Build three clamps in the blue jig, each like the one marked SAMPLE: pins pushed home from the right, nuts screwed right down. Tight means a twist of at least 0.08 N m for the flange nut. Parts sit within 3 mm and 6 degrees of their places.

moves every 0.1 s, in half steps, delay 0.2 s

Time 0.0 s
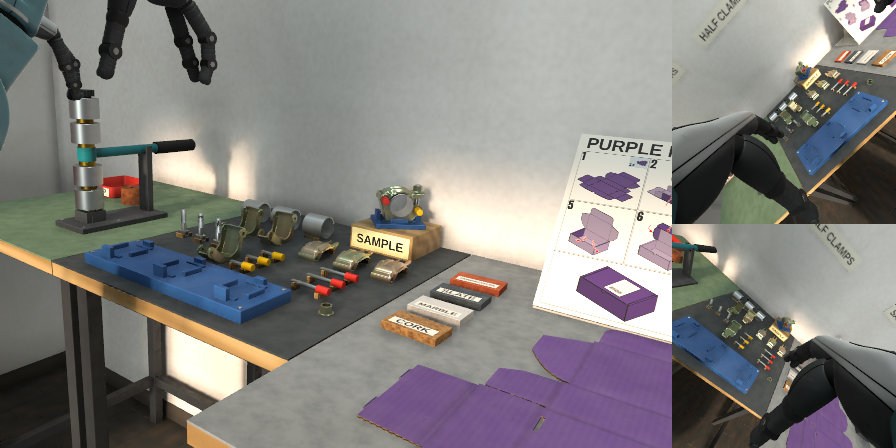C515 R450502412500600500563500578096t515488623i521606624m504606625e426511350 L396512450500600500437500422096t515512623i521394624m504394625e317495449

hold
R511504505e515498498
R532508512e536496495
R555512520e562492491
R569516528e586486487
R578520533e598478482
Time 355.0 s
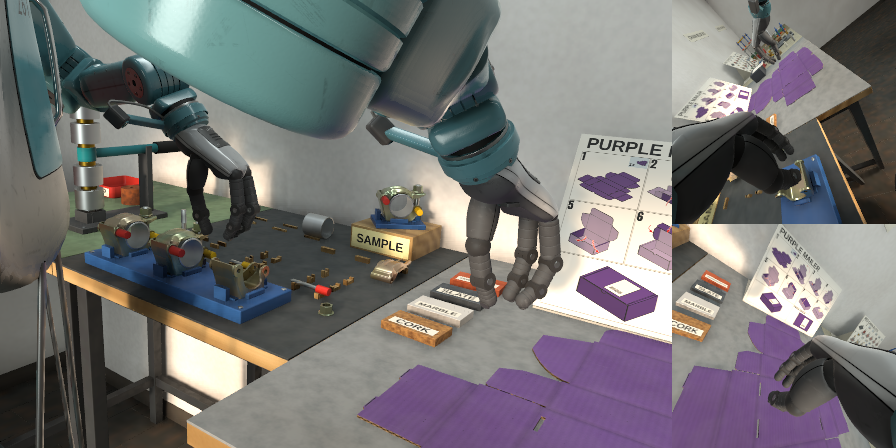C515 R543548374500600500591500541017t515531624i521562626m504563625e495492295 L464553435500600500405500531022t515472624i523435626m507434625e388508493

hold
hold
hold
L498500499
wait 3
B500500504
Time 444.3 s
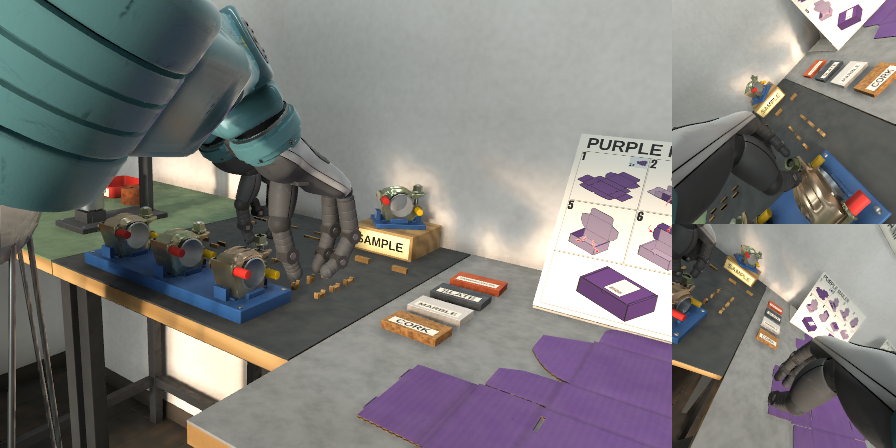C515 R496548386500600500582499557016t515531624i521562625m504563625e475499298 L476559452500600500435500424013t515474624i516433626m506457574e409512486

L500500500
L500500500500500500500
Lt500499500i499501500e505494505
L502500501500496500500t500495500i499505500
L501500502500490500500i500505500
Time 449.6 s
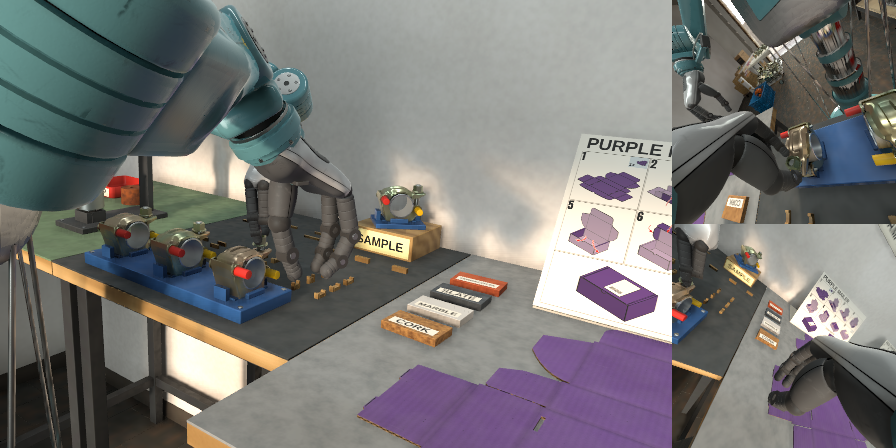C515 R496548386500600501582499557016t515531624i521562625m504563625e475499298 L476559453500600501503499600014t515474624i515432626m507457572e418486499

L498498499498426499500
L497500497498434499500e477490517
L497500497498436499500e466526510
L499502496498430501500e451570500
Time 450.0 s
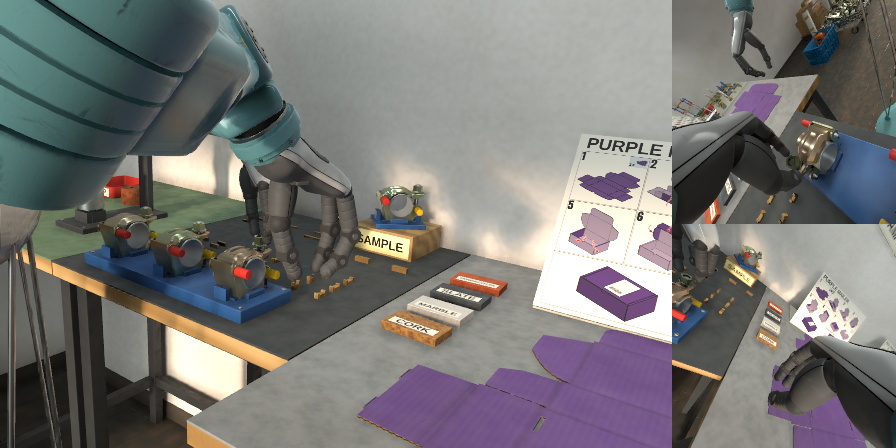C515 R496548386500600501582499557016t515531624i521562625m504563625e475499298 L476559453500600501442499582014t515474624i515433626m507457574e409481508

L502500501498422499500e444596484
L503500505501414498500
L501500504502400499500
L502500501502390499500
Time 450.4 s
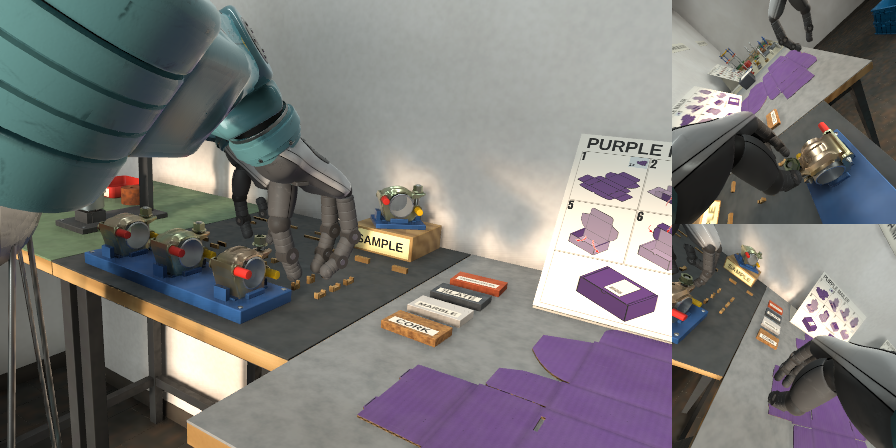C515 R496548386500600501582499557016t515531624i521562625m504563625e475499298 L475559452499600500414499550014t515474624i515433626m507457574e400492507

L502500501501384498500
L502500501500386500500
L500502500502400501500e547542423
L499504498502418501500
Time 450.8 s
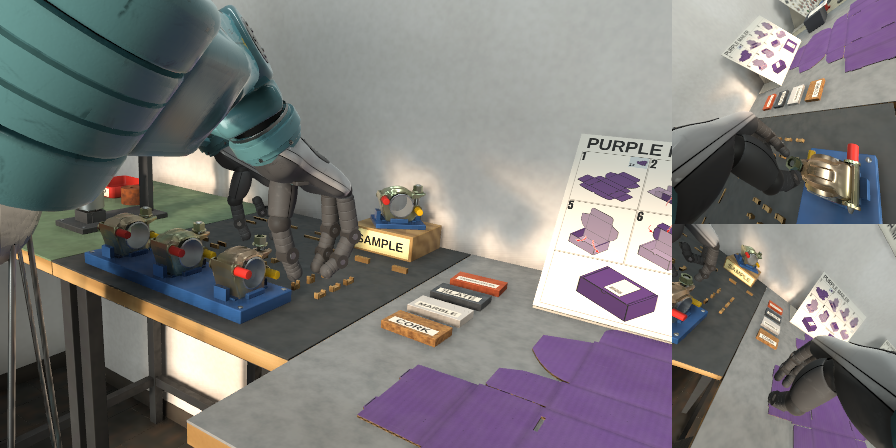C515 R496548386500600500582499557016t515531624i521562625m504563625e475499298 L476559452500600499405500469014t515474624i515433626m507457574e399508497

L499506498502438501500e536518449
L499506498501458502500
L502502501502478501500
hold
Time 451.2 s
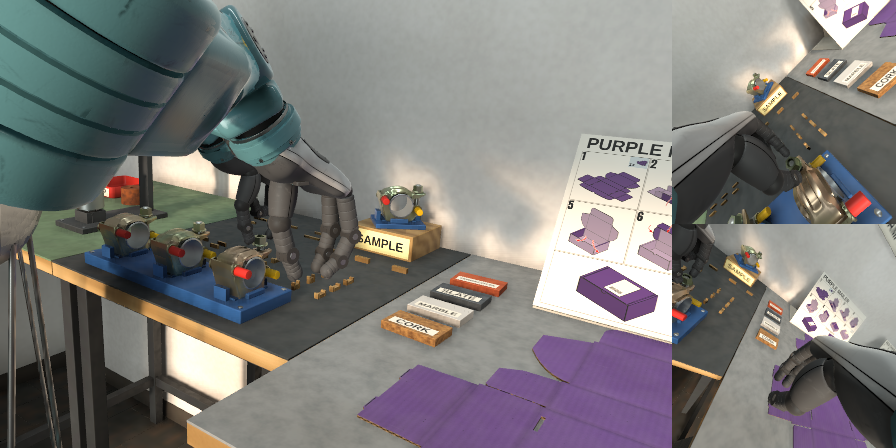C515 R496548386500600500582499557016t515531624i521562625m504563625e475499298 L475560452501600499441500420014t515474624i515433626m507457574e407515483

hold
L501500498i500502500
L501500498500496500500t500496500i501506500
L501500498500494500500
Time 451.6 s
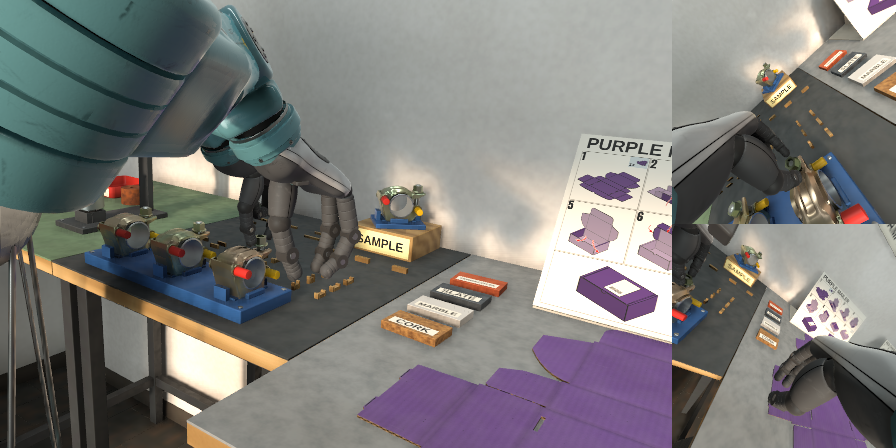C515 R496548386500600501582499557016t515531624i521562625m504563625e475499298 L476560453500600500449500414014t515474624i515433626m507457574e409516481

L501500498499508502500t499496500i500506500
L500500500499528502500t500496500i500506500
L499500502500548500500t500496500i500506500
L499500502500566500500t500499500i500504499
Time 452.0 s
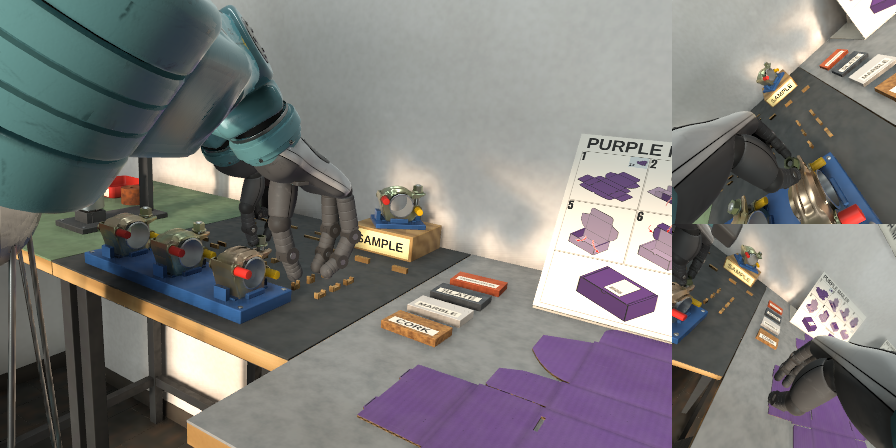C515 R496548386500600501582499557016t515531624i521562625m504563625e475499298 L476560452500600500449500414007t515470624i516438626m507457574e409516480

L500500500500586500500t500493498i502509497m500500499e464460573
L500502500500600500500t500487496i502515494m500500497
L498502501498606501500t501484495i503515494
L498500501498606501500t501483495i503516494m500500497e475434566
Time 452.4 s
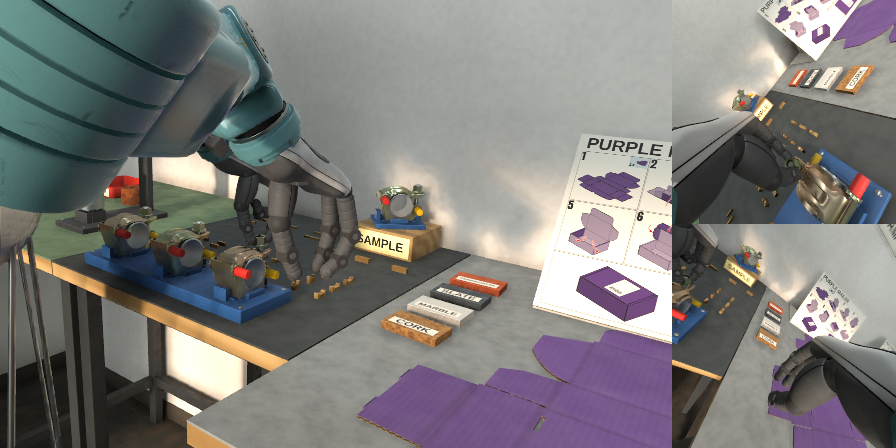C515 R496548386500600501582499557016t515531624i521562625m504563625e475499298 L476560452500600500415500447005t516470625i516441626m507457574e403511491

L498500499498608501500m500500497
L498502499498606501500t500484495m500500497e516418541
L499500502498592499500m500500497
L501500504498576499500
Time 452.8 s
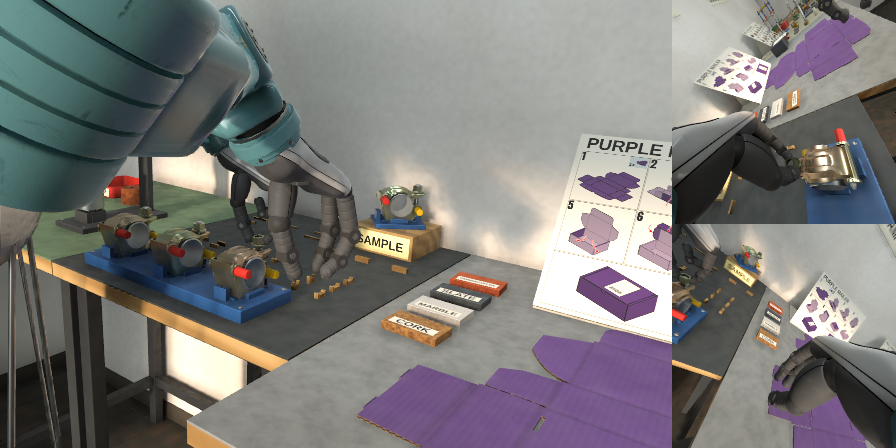C515 R496548386500600501582499557016t515531624i521562625m504563625e475499298 L475560452499600501402499521004t516468624i516441626m507457570e399498505

L501500502498570499500i502517494m500500497
L503500503500570500500
L501500502500572500500t502485495i503517494m500500497
L501500498499576502500
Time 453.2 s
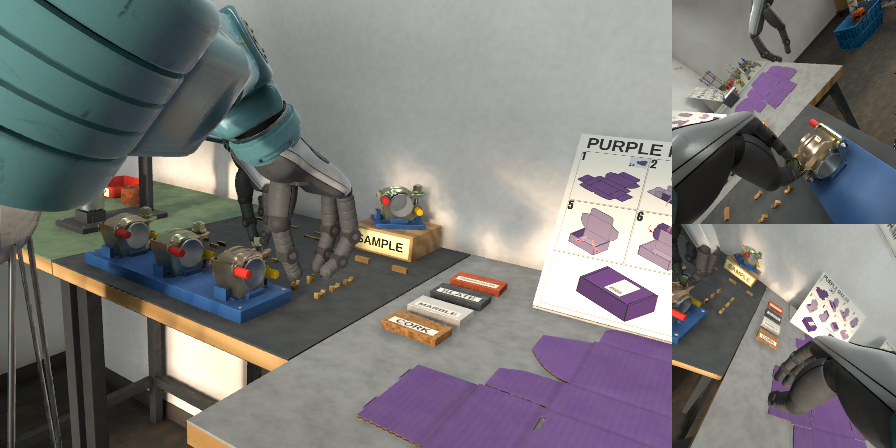C515 R496548386500600500582499557016t515531624i521562625m504563625e475499298 L475560452500600500432500573004t515468624i516441626m507456567e405486508

L501500498499590502500
L501500498500602500500m500499498
L501502498498606499500e578502431
L500500500500608500500
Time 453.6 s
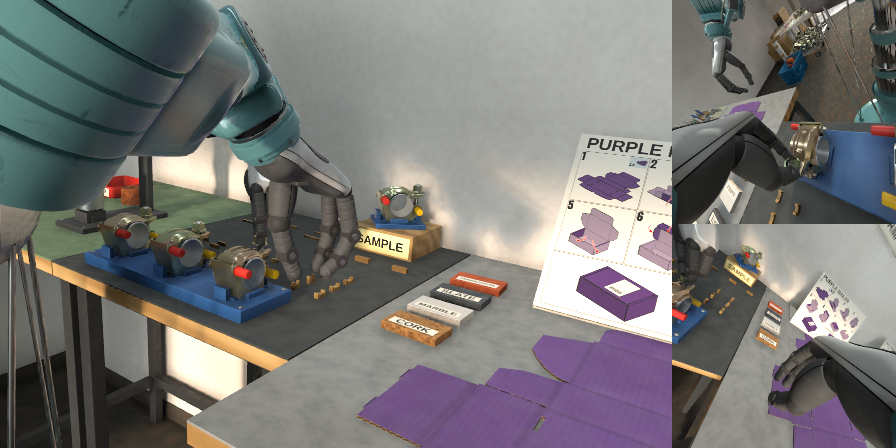C515 R496548386500600500582499557016t515531624i521562625m504563625e475499298 L476560453499600500473499596004t515468624i516441626m507456564e413488502

L499500502501608498500
L500500500502608499500
L500500500502608499500e561484408
L502500501502606501500
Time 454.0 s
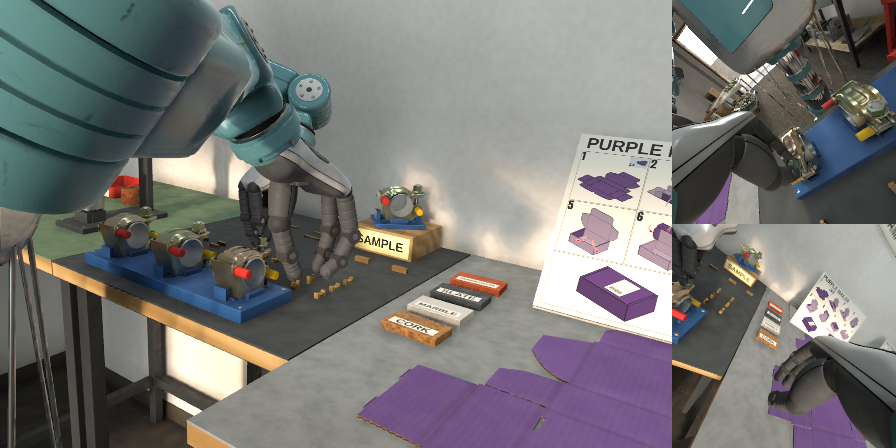C515 R496548386500600500582499557016t515531624i521562625m504563625e475499298 L476560452500600499556501583004t515468624i517442626m507455562e429488486

L501500502502594499500
L501500502502578499500
L501500502502560499500
L502500501502542501500
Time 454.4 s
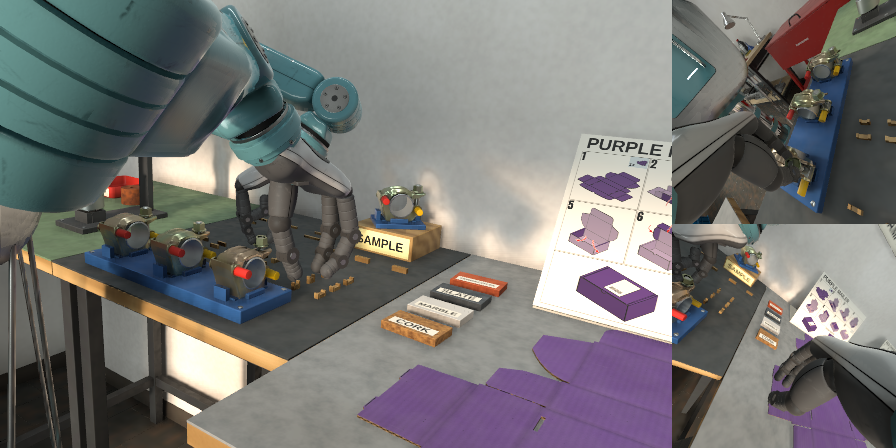C515 R496548386500600501582499557016t515531624i521562625m504563625e475499298 L476560452499600499597501523004t515468624i517442626m507455562e439486469

L500500500502524501500
L500500500
hold
hold
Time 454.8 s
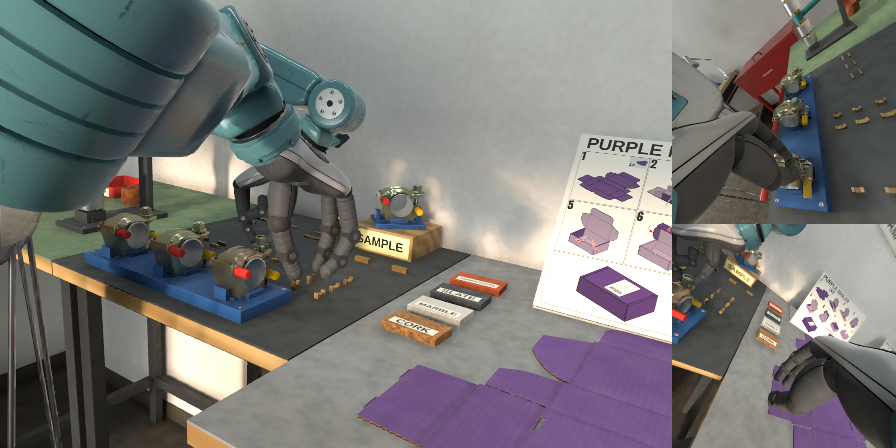C515 R496548386500600501582499557016t515531624i521562625m504563625e475499298 L476560452499600500600501490004t515468624i517442626m507455562e440485466

hold
L502498501501494498500t501492498i501508497
L502496501501486498500t500501500i500501500
L502494501500476500500i500499500
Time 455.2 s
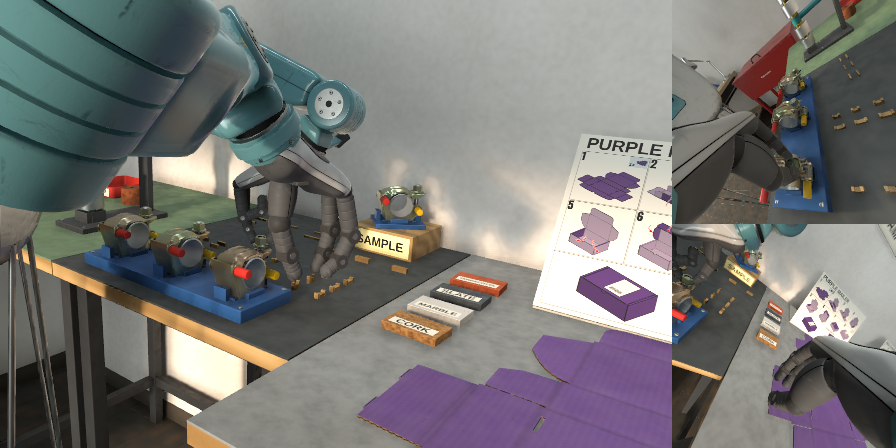C515 R496548386500600501582499557016t515531624i521562625m504563625e475499298 L476560452499600500599501490004t515468624i517442626m507455562e440485466

L500494500500464500500t500502500i500499500
L500496500500446500500t500502500i500498500e492498523
L500500500500430500500t500503500i500498500
L500500500500410500500t500505500i499493499m500501504
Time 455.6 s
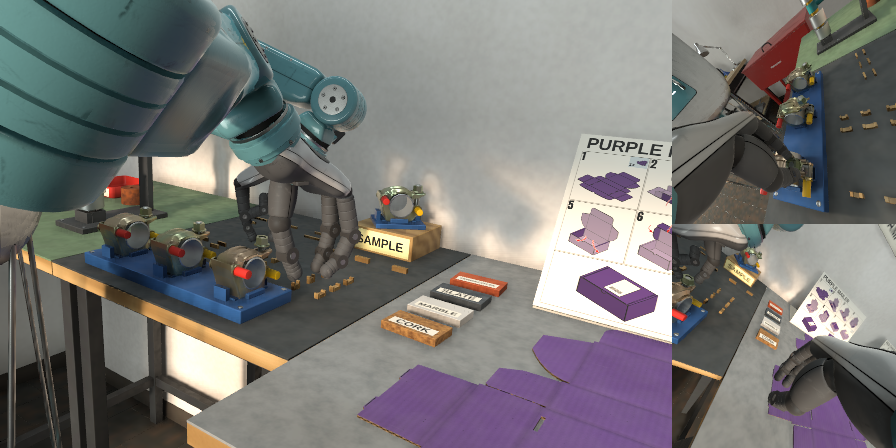C515 R496548386500600501582499557016t515531624i521562625m504563625e475499298 L476559452500600500600500503007t515470624i516440626m507455562e440485467

L498500499498394499500t500503500
L499500502498388499500t500501500m500502508e440508596
L499500502500386500500m499501507
L498500501500384500500m499500506
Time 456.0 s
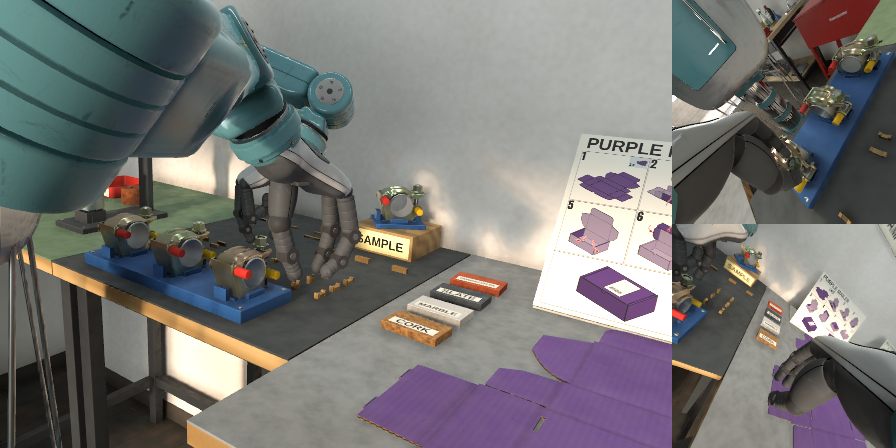C515 R496548386500600501582499557016t515531624i521562625m504563625e475499298 L476559452500600500576500565014t515474624i516434625m507456565e434487479

L498500499498386499500m499499504e414502585
L500500500498392499500i500501500
L498502499501398498500
L498502499501408498500
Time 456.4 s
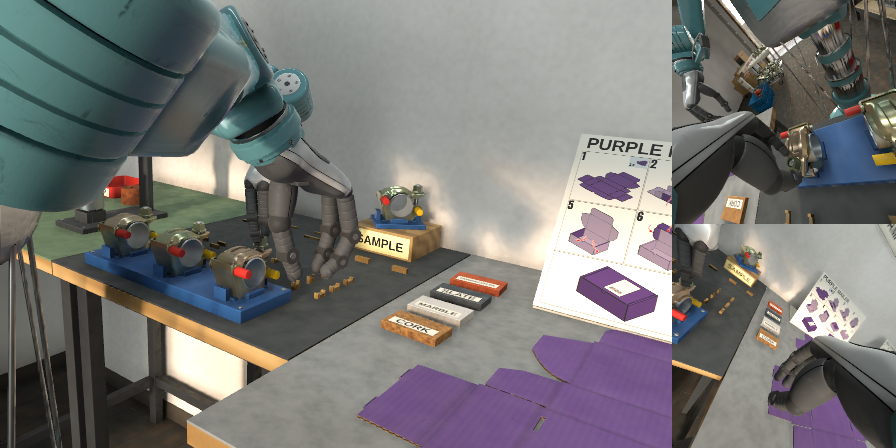C515 R496548386500600501582499557016t515531624i521562625m504563625e475499298 L476559452499600501513499599014t515474624i515432625m506457572e418488498

L498498499498420499500
L497500497498426499500e466502518
L497500495498426499500e455542505
L499500496498418499500e448580486
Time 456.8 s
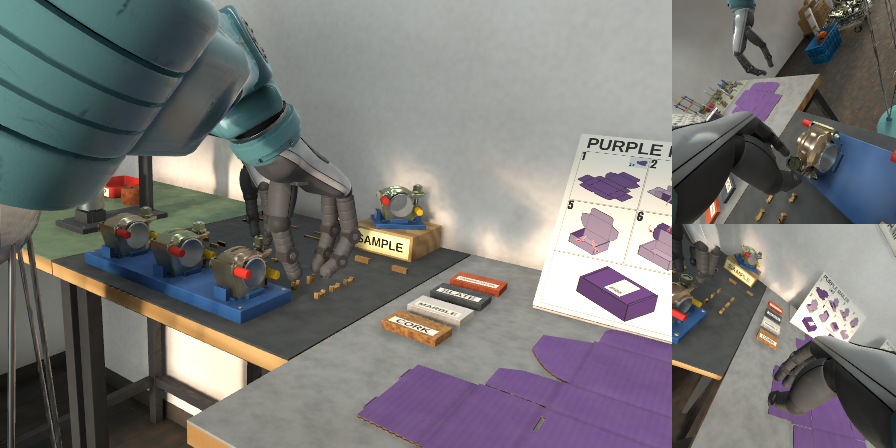C515 R496548386500600501582499557016t515531624i521562625m504563625e475499298 L476559453499600501440499580014t515474624i516432625m506457574e407485507

L501500502500410500500e452592471
L503500503502400499500
L503500503502390499500
L502500501501384498500
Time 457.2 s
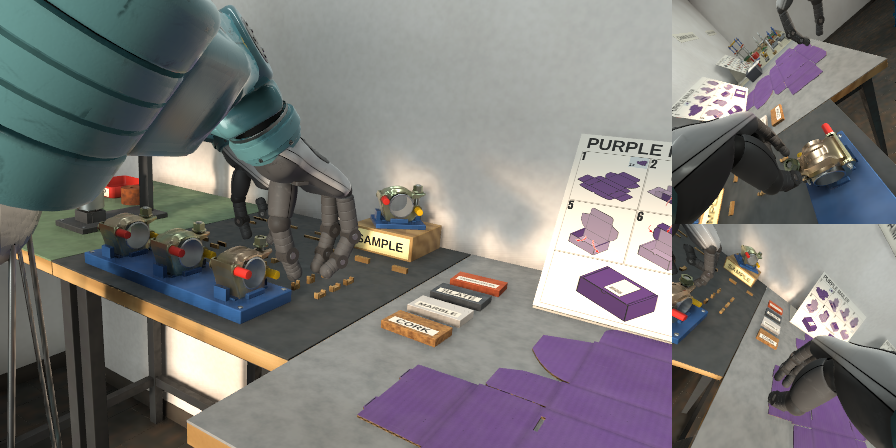C515 R496548386500600501582499557016t515531624i521562625m504563625e475499298 L475559452499600499406499534014t515474624i516432625m506457574e397498505

L500500500500384500500
L500502500502398501500
L499506498504414501500e540534426
L499508498503434503500
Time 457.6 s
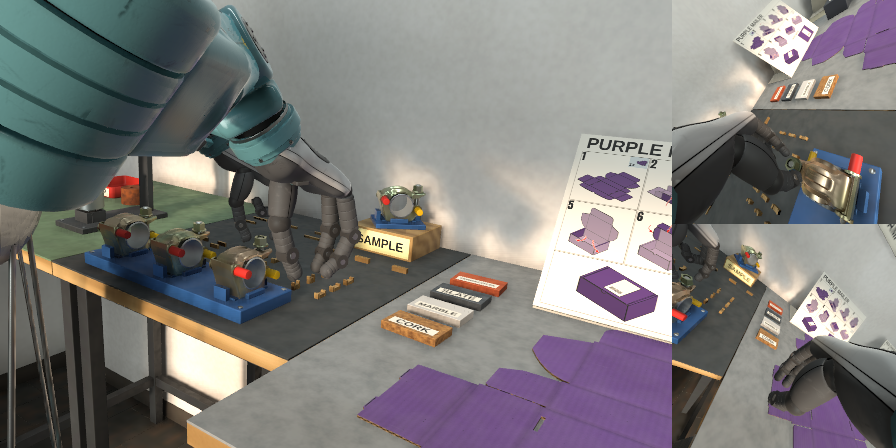C515 R496548386500600500582499557016t515531624i521562625m504563625e475499298 L476559452500600499406499465014t515474624i516433625m506457574e399513491

L499504498501452502500
L498502499502474501500
hold
L500502500
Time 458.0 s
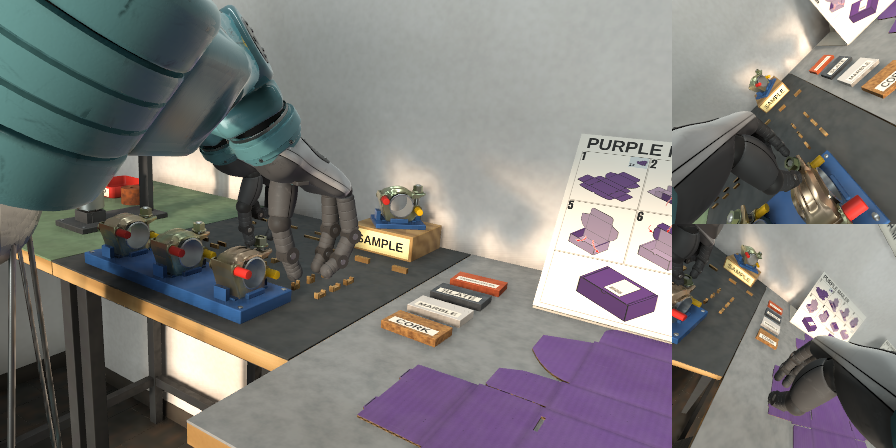C515 R496548386500600500582499557016t515531624i521562625m504563625e475499298 L476560452500600499444499417014t515474624i516433625m506457574e406519479

hold
hold
L502500501500496500500t500495500i500504500
hold
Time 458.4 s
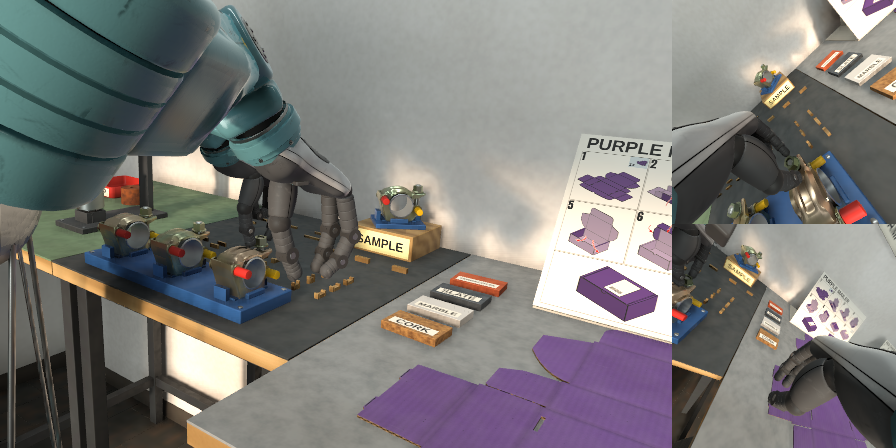C515 R496548386500600501582499557016t515531624i521562625m504563625e475499298 L476560452500600500447500415014t515474624i516433625m506457574e406519477

L500502500498510499500t500495500i500504500
L500502500498528501500t500495500i500504500
L499500502500548500500t500496500i500504500
L499500502500566500500t500496500i500505500e474474561
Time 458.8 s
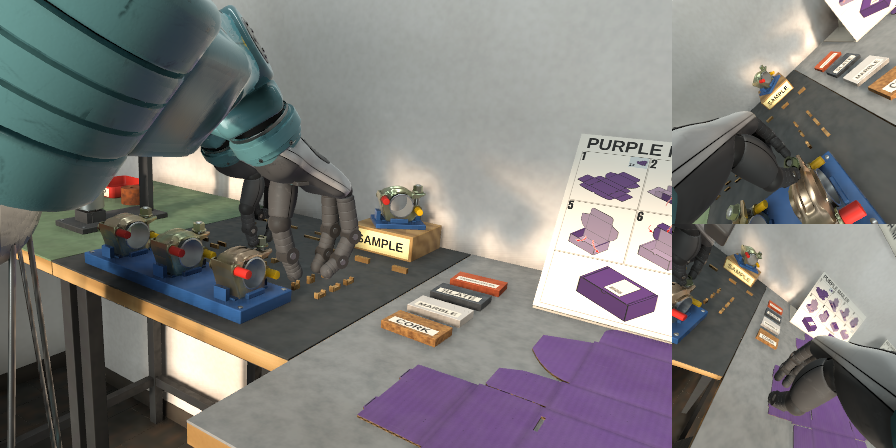C515 R496548386500600501582499557016t515531624i521562625m504563625e475499298 L476560452500600500443500418007t515469624i516436625m506457574e406519478

L500500500500586500500t500497499i500503499
L500502500500598500500t500491497i501509497m500500498
L499502502498604499500t501485495i502514495m501500497
L499500502498606499500t501485495i503515495e482432570
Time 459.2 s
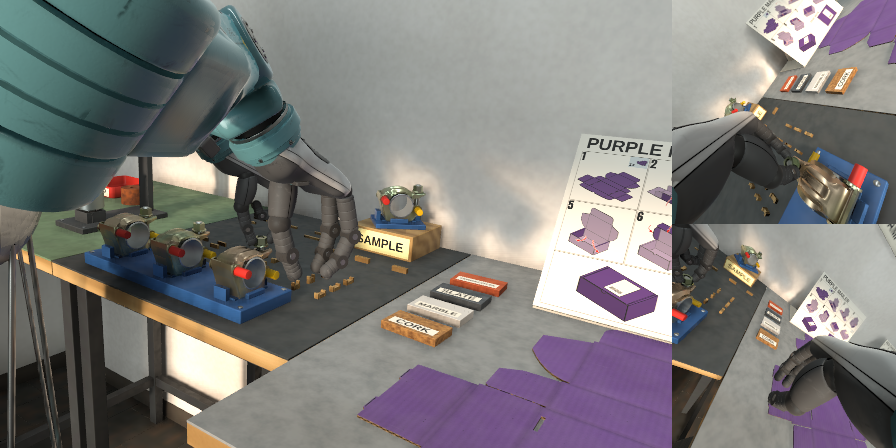C515 R496548386500600501582499557016t515531624i521562625m504563625e475499298 L476560452500600500414500449005t515467625i515438626m506457574e400514489

L500500500498606501500t501484495i503515495m500500497
L500500500498602501500m500500497e521422545
L501500502498592499500m500500497
L501500504498582499500m500500497
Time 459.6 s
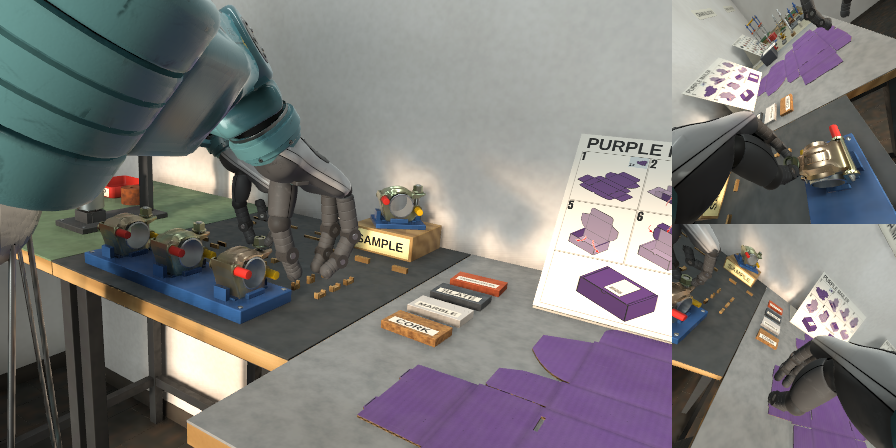C515 R496548386500600501582499557016t515531624i521562625m504563625e475499298 L476561452499600500405499532003t515466624i516439625m506456570e396501503

L501500502500578500500
L502500501500578500500m500500497
L502500501498580499500
L501500498498588499500m500500497
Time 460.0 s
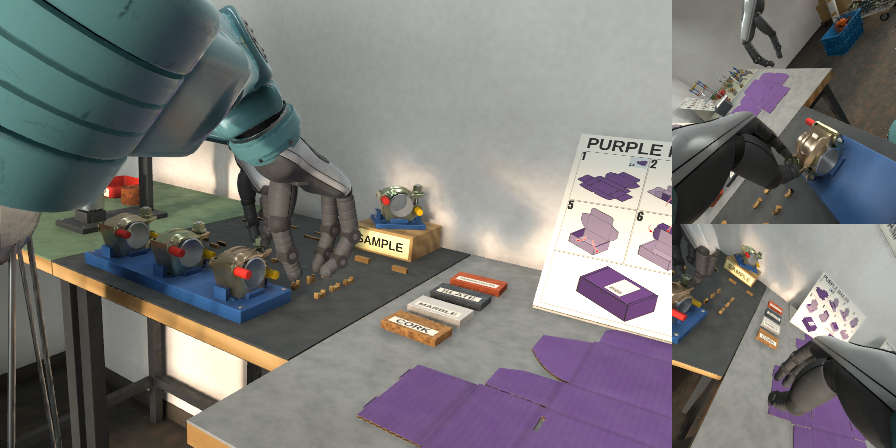C515 R496548386500600500582499557016t515531624i521562625m504563625e475499298 L476561453500600501440499580003t515466624i517439625m506456567e403490507

L501500498500598500500
L501500498500604500500
L502500499500608500500m500499499
L501500498500608500500e584484414
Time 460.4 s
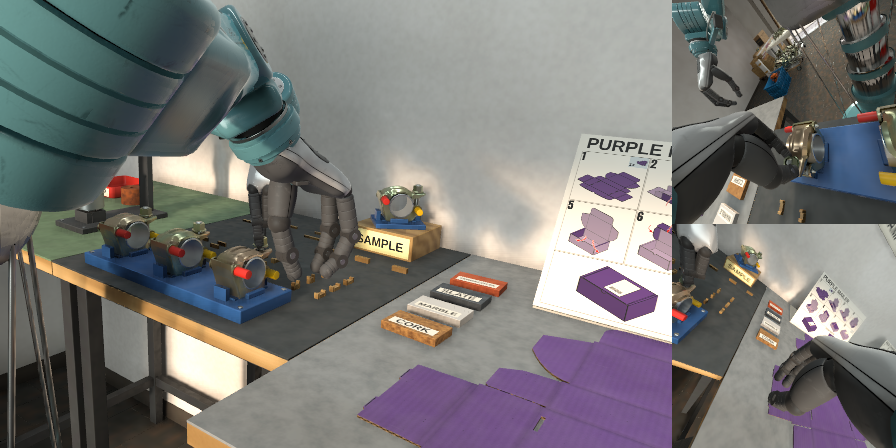C515 R496548386500600500582499557016t515531624i521562625m504563625e475499298 L476561453500600500492500600003t515466624i517439625m507456564e414492499

L501500498502608501500
L500500500502606499500e567478410
L500500500502606499500
L502500501502600499500
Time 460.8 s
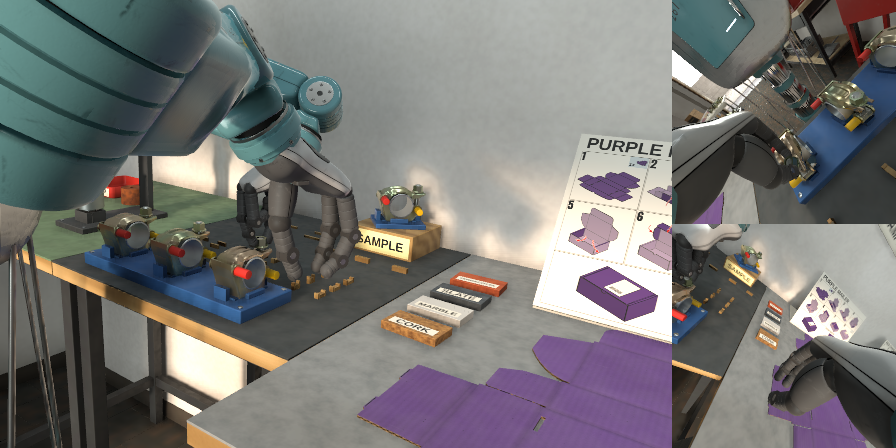C515 R496548386500600500582499557016t515531624i521562625m504563625e475499298 L476561452500600499564501576003t515466624i517439625m507455563e431490482

L500500500502588501500
L499500502502568501500
L501500502502550499500
L502500501501532498500
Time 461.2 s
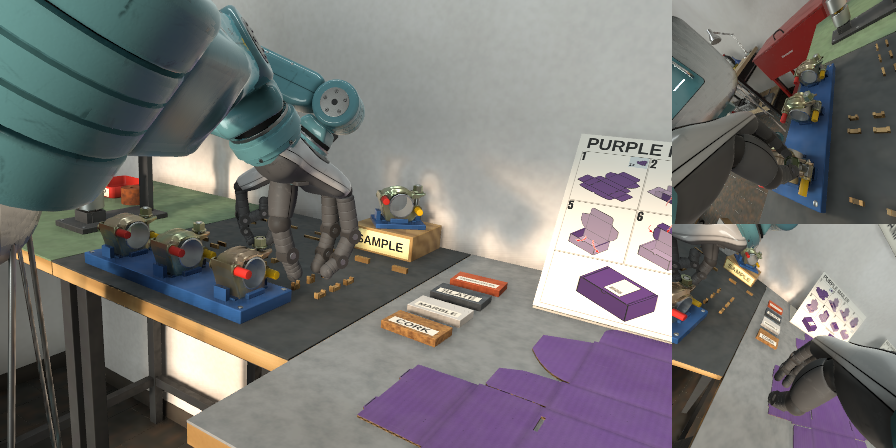C515 R496548386500600500582499557016t515531624i521562625m504563625e475499298 L476561452499600499600501510003t515466624i517439625m507455563e439487467

hold
L500500500500504500500
hold
hold
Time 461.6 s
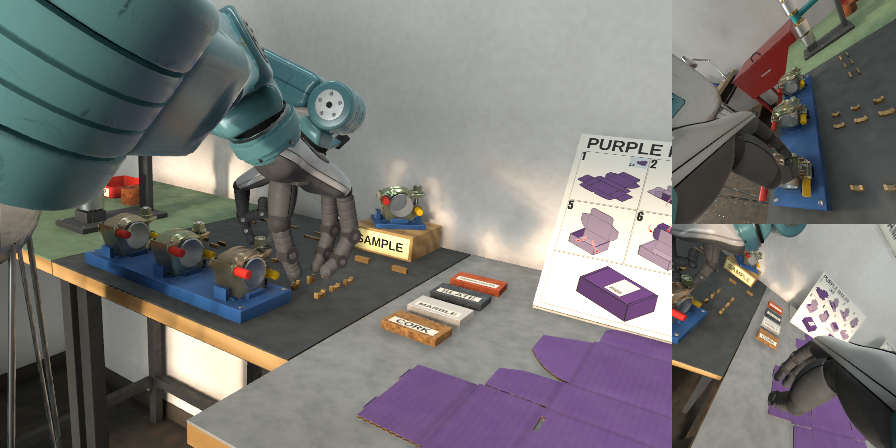C515 R496548386500600501582499557016t515531624i521562625m504563625e475499298 L476561452500600499600500491003t515466624i517439625m507455563e440486466

L500498500500494500500t502489496i501511496
L500496500500486500500t501496499i500504499
L500494500500476500500t500501500i500499500
L500494500500468500500t500501500
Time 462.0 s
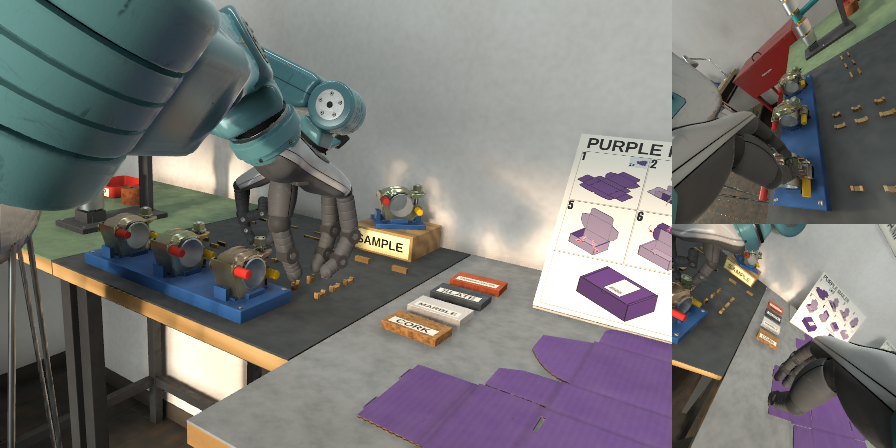C515 R496548386500600501582499557016t515531624i521562625m504563625e475499298 L476561452500600499600500493004t515466624i516439625m507455563e440486466

L500496500500452500500t500502500i500498500
L501498502500434500500t500502500i500498500
L499500502500416500500t500506500i500495500m500500502e478506552
L500500500500404500500i499496500m500501506
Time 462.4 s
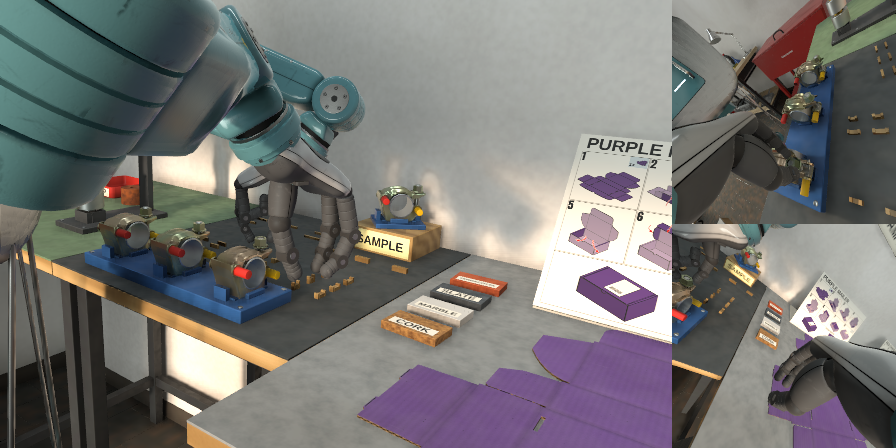C515 R496548386500600501582499557016t515531624i521562625m504563625e475499298 L476560452500600500599500516007t515468624i516437626m507455563e439487468

L500500500500398500500m500502507
L499500502500396500500m500501507
L499500502500394500500m500500505e427510589
L498500499498394499500
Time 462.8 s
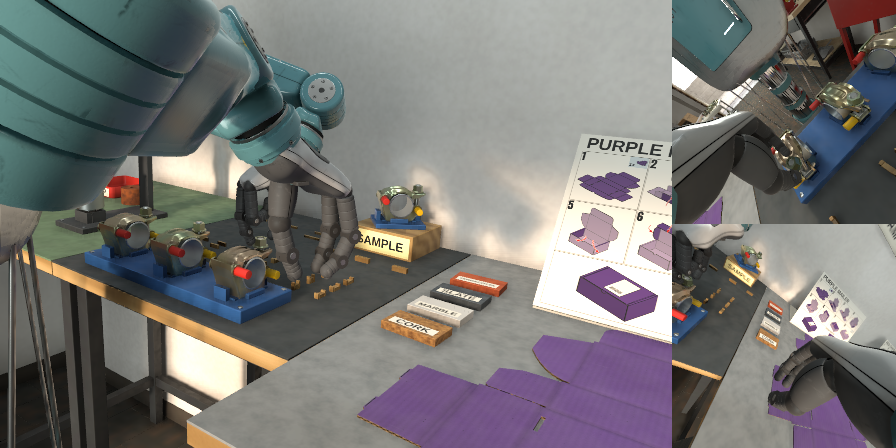C515 R496548386500600501582499557016t515531624i521562625m504563625e475499298 L476560452500600500560500580014t515474624i516432626m507457569e431489481

L498500499498396499500m500500502
L498500499498398499500m500500502
L498500499498404499500e437490552
L498500499500414500500
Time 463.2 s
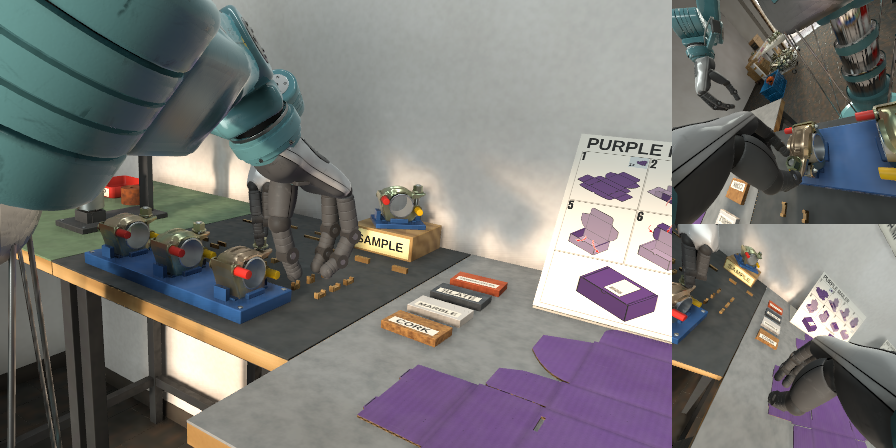C515 R496548386500600501582499557016t515531624i521562625m504563625e475499298 L476560453499600501497499600014t515474624i515432626m507457573e415491498

L498500499500418500500e459496524
L499500496498420499500e450532508
L499500496498420499500e445566490
L500502500500412500500
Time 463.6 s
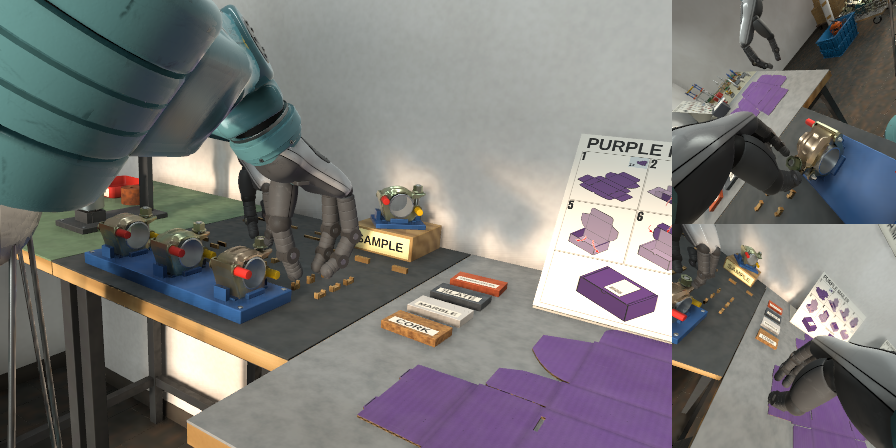C515 R496548386500600501582499557016t515531624i521562625m504563625e475499298 L476560453499600501432499573014t515474624i515432626m507457574e404490507

L501500502501404498500
L501498502502398499500
L502500501502394501500
L502500501500394500500
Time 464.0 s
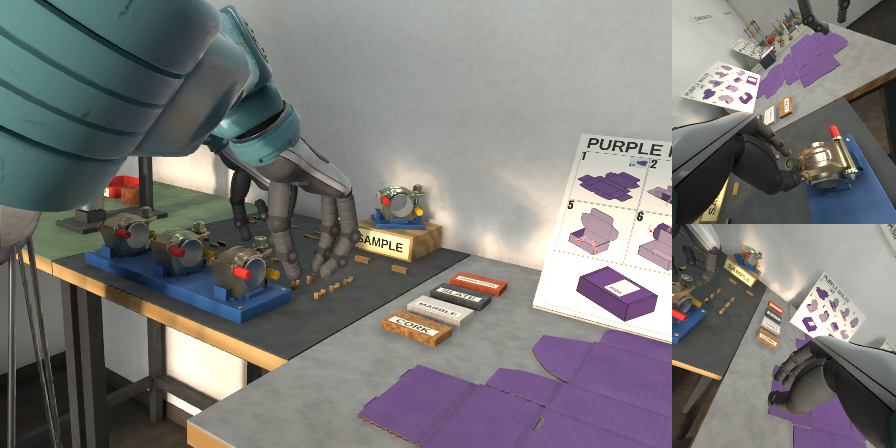C515 R496548386500600501582499557016t515531624i521562625m504563625e475499298 L476560452499600499401500517014t515474624i515432626m507457574e395503503

L502502501502394501500
L500504500502404501500
L499506498502418501500
L499506498504436501500
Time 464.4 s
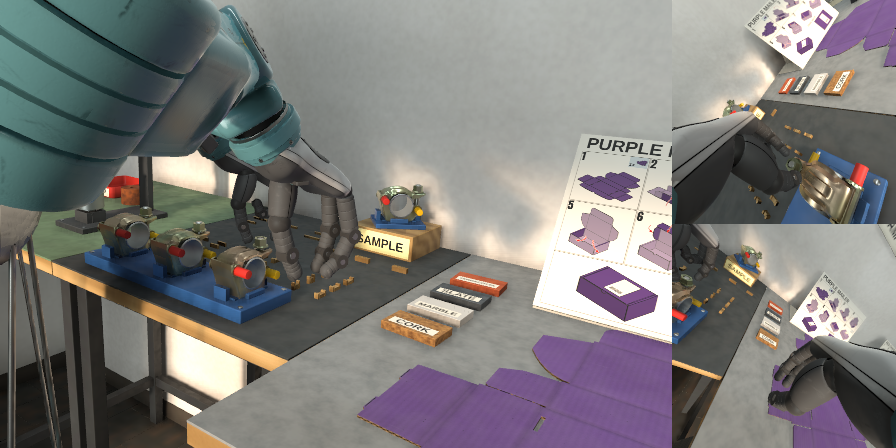C515 R496548386500600500582499557016t515531624i521562625m504563625e475499298 L476560452500600499412499452014t515474624i515432626m507457574e398516489

L499504498501454502500
L501502498501474502500e519502476
L501502498502490501500
hold
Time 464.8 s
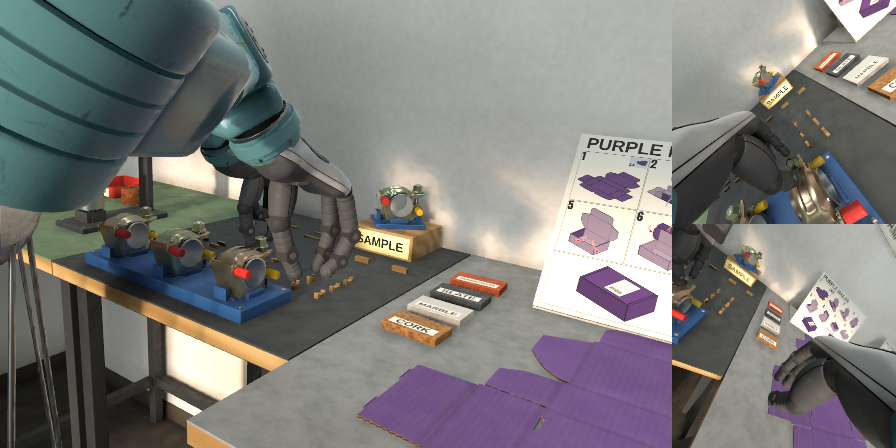C515 R496548386500600500582499557016t515531624i521562625m504563625e475499298 L476560452500600499448499415014t515474624i515432626m507457574e404522475

L500502500t501500500
hold
L500502500500498500500t501496500i500504500
L500504500500494500500i500505500
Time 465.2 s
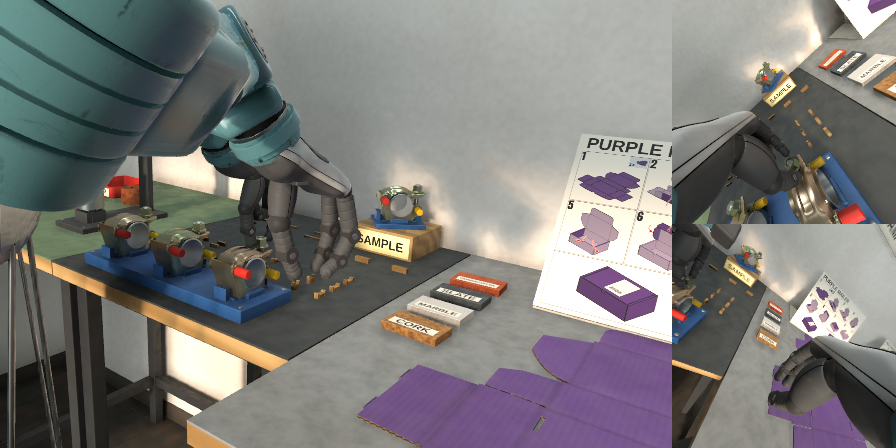C515 R496548386500600501582499557016t515531624i521562625m504563625e475499298 L476560452500600500449500414013t515473624i515432626m507457574e405522474

Lt500501500i500506500
L500502500500512500500i500506500
L499500502499532502500t500503500i500506500
L499500502500552500500i501506500
